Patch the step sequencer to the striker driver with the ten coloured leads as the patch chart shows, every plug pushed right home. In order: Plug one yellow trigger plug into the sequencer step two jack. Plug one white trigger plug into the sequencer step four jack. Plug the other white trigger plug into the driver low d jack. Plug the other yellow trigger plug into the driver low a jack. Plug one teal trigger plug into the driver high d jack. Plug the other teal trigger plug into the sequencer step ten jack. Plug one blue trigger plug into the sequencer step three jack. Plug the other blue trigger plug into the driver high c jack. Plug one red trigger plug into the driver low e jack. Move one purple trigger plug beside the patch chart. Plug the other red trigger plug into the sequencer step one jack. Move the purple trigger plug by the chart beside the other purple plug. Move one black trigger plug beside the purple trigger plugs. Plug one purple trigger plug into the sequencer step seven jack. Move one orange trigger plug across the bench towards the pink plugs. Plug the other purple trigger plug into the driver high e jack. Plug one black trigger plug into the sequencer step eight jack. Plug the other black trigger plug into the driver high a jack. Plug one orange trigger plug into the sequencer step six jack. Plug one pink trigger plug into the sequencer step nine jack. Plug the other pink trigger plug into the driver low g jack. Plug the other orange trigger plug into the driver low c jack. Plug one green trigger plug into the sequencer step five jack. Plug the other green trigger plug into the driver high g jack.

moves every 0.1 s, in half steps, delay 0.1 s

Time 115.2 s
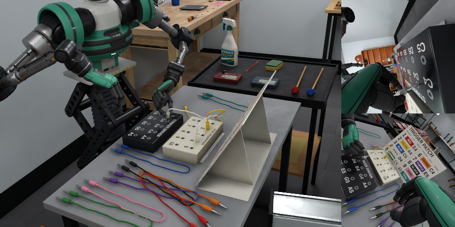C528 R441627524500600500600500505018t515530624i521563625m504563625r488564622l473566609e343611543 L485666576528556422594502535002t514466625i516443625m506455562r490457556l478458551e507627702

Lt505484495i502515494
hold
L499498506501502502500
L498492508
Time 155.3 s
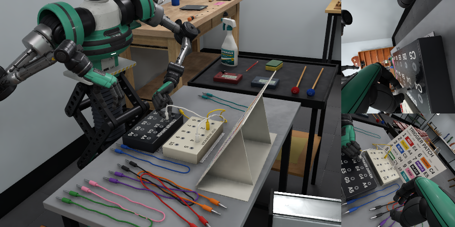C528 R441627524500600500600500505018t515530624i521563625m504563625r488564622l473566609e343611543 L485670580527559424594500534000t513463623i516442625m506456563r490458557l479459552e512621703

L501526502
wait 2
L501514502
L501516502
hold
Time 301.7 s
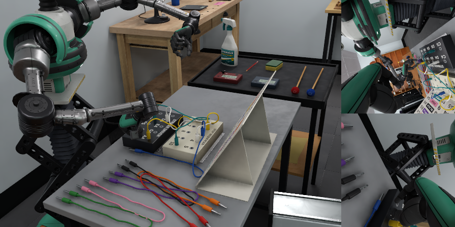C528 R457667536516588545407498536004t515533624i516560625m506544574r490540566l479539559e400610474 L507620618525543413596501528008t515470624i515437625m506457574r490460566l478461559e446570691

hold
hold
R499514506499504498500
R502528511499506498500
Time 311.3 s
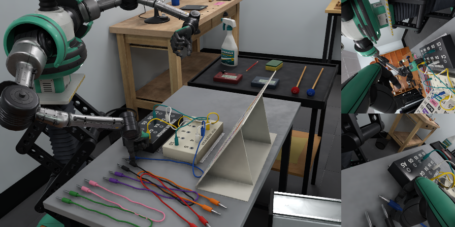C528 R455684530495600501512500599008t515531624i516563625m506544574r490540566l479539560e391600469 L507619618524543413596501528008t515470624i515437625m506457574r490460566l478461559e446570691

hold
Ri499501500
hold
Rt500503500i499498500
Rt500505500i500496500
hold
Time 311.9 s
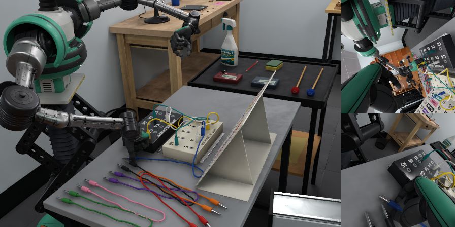C528 R455684530495600501512500599008t515531624i515563625m506544574r490540566l479539560e391600469 L506619618525543413596501528008t515470624i515437625m506457574r490460566l478461559e446570691

Rt500505500i501495500
Rt501500500i501494500
Rt501504499i501496499l500500499
Rt501509497i501491496m500500497r500500497l500500498
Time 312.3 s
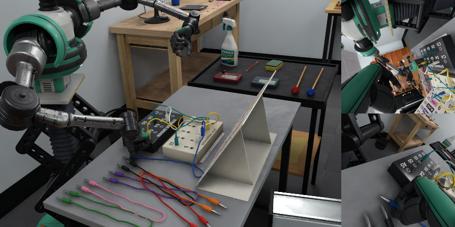C528 R455684530495600501512499599003t515534625i516560626m506544574r490540566l479539560e391600469 L506619618525543413596501528008t515470624i515437625m506457574r490460566l478461559e446570691

Rt501515495i502486494l501500497
Rm500500497r500500497
Rm500500497r500500497l501501497
Rm500500497
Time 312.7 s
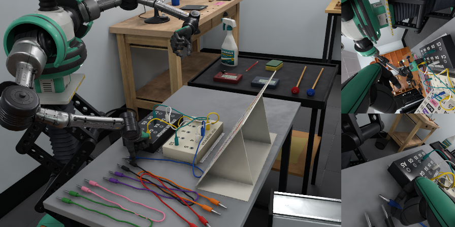C528 R455684530495600501513499599001t516536624i516559625m506544572r490540563l479539557e391600469 L506619618525543413596501528008t515470624i515437625m506457574r490460566l478461559e446570691

Rm500500497r500500497l500500498
Rm500500497r500500497l500500498
R498498497
R499490496500502500500m500500497r500501497l500501498
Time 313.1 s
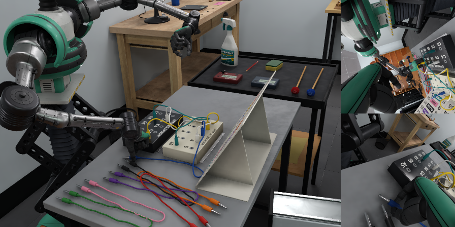C528 R455684530495600501513500599001t515536624i516559625m506544568r491540560l479540555e391600469 L506619618525543413596501528008t515470624i515437625m506457574r490460566l478461559e446570691

R507482495500512500500
R512478492500524500500m500500497l500501498
R514484493500532500500m500500497r499501498
R515494490500538500500
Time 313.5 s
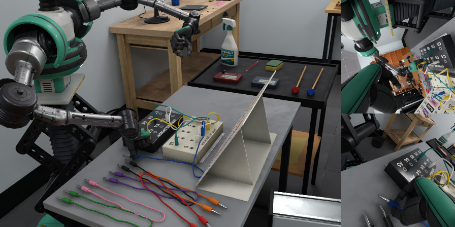C528 R456681529495600501521500598001t515536624i516559625m506544565r491541557l479541552e390597468 L507619618524543413596501528008t515470624i515437625m506457574r490460566l478461559e446570691

R517502489500540500500
R517506489500538500500
R512514492499528498500
R507522495500516500500
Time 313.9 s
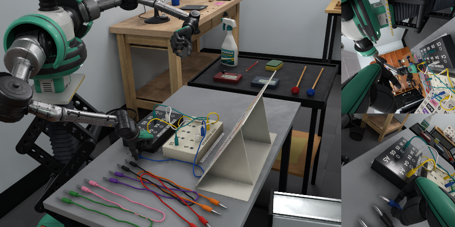C528 R459681526496600503546500589001t515536624i516559625m506544563r490542556l478541551e389592467 L506619618525543413596501528008t515470624i515437625m506457574r490460566l478461559e446570691

R507520495507508510500
R508510497511502519500
R508506494516500528500
R508506494519500531500
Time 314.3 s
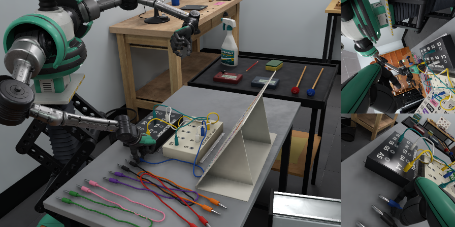C528 R461684526489599507553500585001t516536624i516559625m506544563r490542556l478541551e390596468 L506619618525543413596501528008t515470624i515437625m506457574r490460566l478461559e446570691

R508506494521500534500e527546518
R508506494521498534500
R509506496521498534500
R508508494520500532500
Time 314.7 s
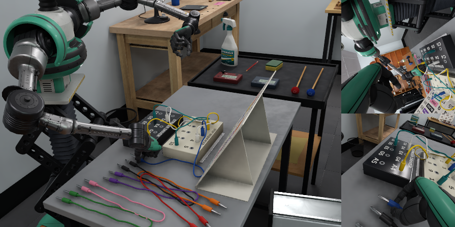C528 R461684525467592521553500585001t516536624i516559625m506544563r490542556l478541551e395605471 L506619618525543413596501528008t515470624i515437625m506457574r490460566l478461559e446570691

R508508494520500532500
R507508495520498532500
R505508497519498531500
R505506497515500526500t498513496m500501500r500501499l500501499
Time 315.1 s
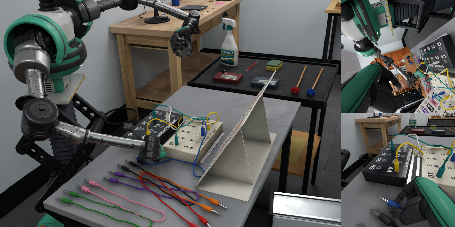C528 R462684525447578534553499585001t517536624i516559625m506544563r490542556l478541551e402614477 L506619618525543413596501528008t515470624i515437625m506457574r490460566l478461559e446570691

hold
R500504500503498505500
R499502498t499514495r500501500
hold
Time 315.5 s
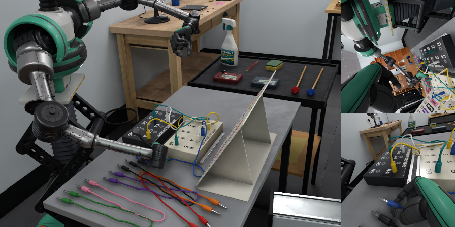C528 R462684525439569539553499585002t517535624i516559625m506545563r490543555l478542550e406618481 L506619618525543413596501528008t515470624i515437625m506457574r490460566l478461559e446570691

hold
R500502500
hold
R500502500500500500500
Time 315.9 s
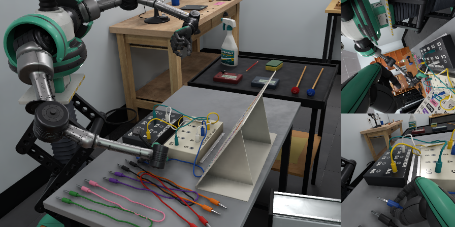C528 R462684525439569539553499585001t517536624i516559625m506545563r490543556l478542550e406618481 L506619618525543413596501528008t515470624i515437625m506457574r490460566l478461559e446570691

hold
hold
hold
hold
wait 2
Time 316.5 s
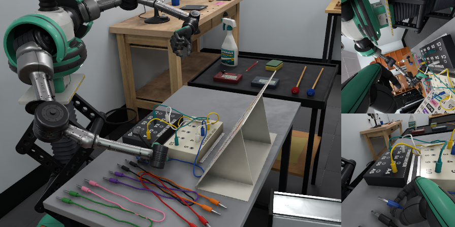C528 R462684525439569539553499585001t517535624i516559625m506545563r490543556l478542550e406618481 L506619618525543413596501528008t515470624i515437625m506457574r490460566l478461559e446570691

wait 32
R499498498
R499490498
R500474500
R502456503498500497500
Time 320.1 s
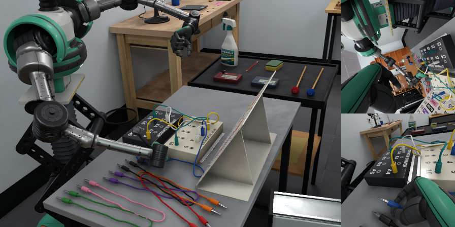C528 R462683525439569539553500585001t516536624i516559625m506545563r490543556l478542550e406618481 L507619618525543413596501528008t515470624i515437625m506457574r490460566l478461559e446570691

R502440513492500488500
R503430525486500480500
R504426534484498472500
R504426538481498469500
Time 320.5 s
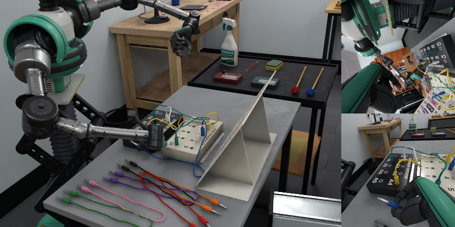C528 R463671528446577533553500585001t515536624i516559625m506545563r490543556l478542550e402611475 L507619618524543413596501528008t515470624i515437625m506457574r490460566l478461559e446570691

R505428543480498468500
R503428544480498468500
R503430544480498468500
R504436545480498468500
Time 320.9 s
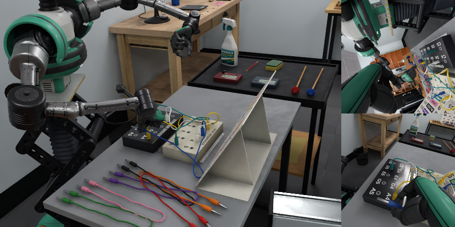C528 R465657536465592520552501586001t515536624i516559625m506545563r490543556l478542550e397600470 L507619618524543413596501528008t515470624i515437625m506457574r490460566l478461559e446570691

R506452554480498468500
R507464563480498468500e516494501
R506476569482498466500e524512510
R508480572482498466500
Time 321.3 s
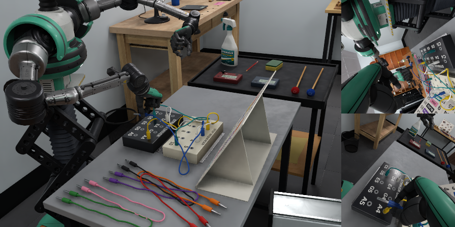C528 R468647549491600503551502586001t515536624i516559625m506545563r490543556l478542550e399597469 L507619618525543413596501528008t515470624i515437625m506457574r490460566l478461559e446570691

R506484573480498468500
R511484573479498466500t502513496
R513490571481498465500
R517496571481498465500
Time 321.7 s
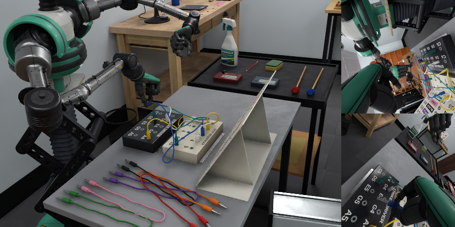C528 R470644562511599491550503587001t515536624i516559625m506545563r490543556l478542550e406605474 L506619618524543413596501528008t515470624i515437625m506457574r490460566l478461559e446570691

R520498571481498465500
R520500571479496466500
R519502570479496466500
R517504571478498464500
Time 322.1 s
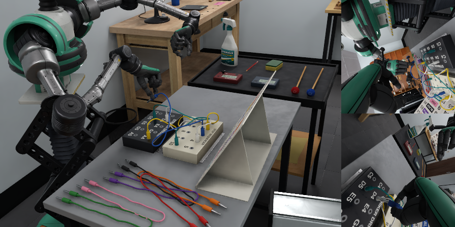C528 R475644576534591478549503587002t516535624i516559625m506545563r490543556l478542550e418616486 L507619618525543413596501528008t515470624i515437625m506457574r490460566l478461559e446570691

R511508570481498465500
R506514569481496465500
R502532559480496468500
R498544547481496469500e511524548
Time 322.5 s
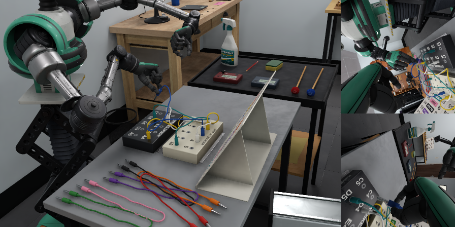C528 R479646591557574465549504587002t516535624i516559625m506545563r490543556l478542550e428626505 L507619618525543413596501528008t515470624i515437625m506457574r490460566l478461559e446570691

R498546528486498476500e502516528
R499536516491498484500e497512514
R499520506496498491500
R500508500
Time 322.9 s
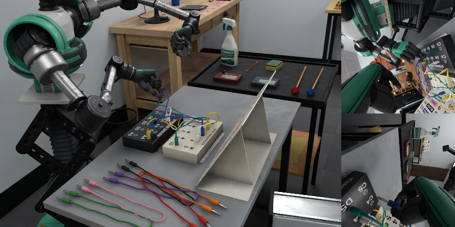C528 R479653595566564460548504588002t516535624i516559625m506545563r490543556l478542550e429628509 L507619618525543413596501528008t515470624i515437625m506457574r490460566l478461559e446570691

hold
R500500500
hold
R498504501500500493500
R498510501499500484500
